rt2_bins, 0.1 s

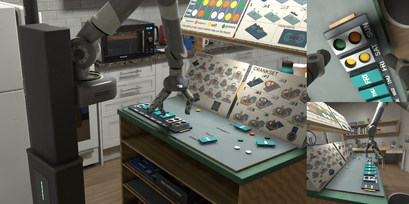R 476 -100 101, 1 0 -100, -81 59 -1, 88, tips 0 -57 176, 30 125 157, 0 54 178, -30 119 162. Base. Camera -734 -1243 702, 65 69 -32, 73 -68 0

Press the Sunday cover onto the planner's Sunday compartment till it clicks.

0 131 117 128 127 128 112 108 128 128 128 128 128 128 128 128 128 128 127 129 128 128 128
